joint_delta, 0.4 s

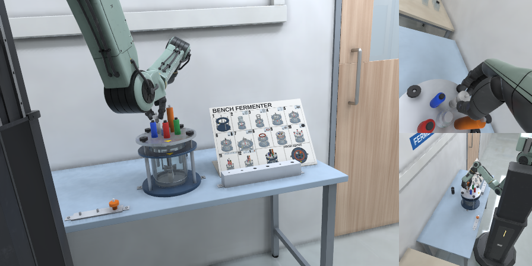R joints -60 14 101 36 -102 -63, 206 473 276, 0 0 -100, -71 70 0, 22, tips 20 35 148, 31 75 150, 9 77 150, -13 51 68. Torso joints 824. Base. Camera 195 -532 439, 17 96 -24, 98 -19 -8

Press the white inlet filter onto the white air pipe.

R500499497500504497485t503532488i497483494m499484493r500500500
